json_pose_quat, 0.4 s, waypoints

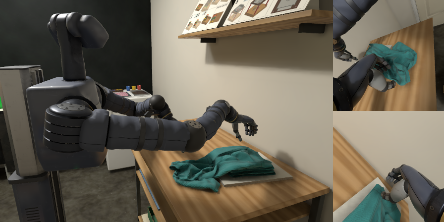R 750 93 925, 32 0 -95, 88 36 30, 40, tips 15 19 124, 21 74 125, 4 74 125, -13 75 121, -28 77 109. L 426 83 897, 5 0 -100, -74 67 -4, 40, tips 15 -19 125, 21 -74 126, 4 -74 125, -12 -75 122, -28 -77 110. Base. Camera 204 -758 1300, 19 95 -26, 98 -20 -1
{"right": {"position": [0.750, 0.093, 0.925], "rotation": [0.134, 0.560, 0.812, 0.095], "gripper": 0.040, "thumb": [0.015, 0.019, 0.124], "index": [0.021, 0.074, 0.125], "middle": [0.004, 0.074, 0.125], "ring": [-0.013, 0.075, 0.121], "little": [-0.028, 0.077, 0.109]}, "left": {"position": [0.426, 0.083, 0.897], "rotation": [0.024, -0.403, 0.915, -0.010], "gripper": 0.040, "thumb": [0.015, -0.019, 0.125], "index": [0.021, -0.074, 0.126], "middle": [0.004, -0.074, 0.125], "ring": [-0.012, -0.075, 0.122], "little": [-0.028, -0.077, 0.110]}, "base": [0.000, 0.000, 0.000]}

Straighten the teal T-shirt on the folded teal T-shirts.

{"right": {"position": [0.752, 0.093, 0.891], "rotation": [0.056, 0.580, 0.812, 0.042]}, "left": {"position": [0.430, 0.069, 0.862], "rotation": [0.002, -0.541, 0.841, -0.002], "thumb": [0.015, -0.020, 0.125], "ring": [-0.012, -0.074, 0.122]}}
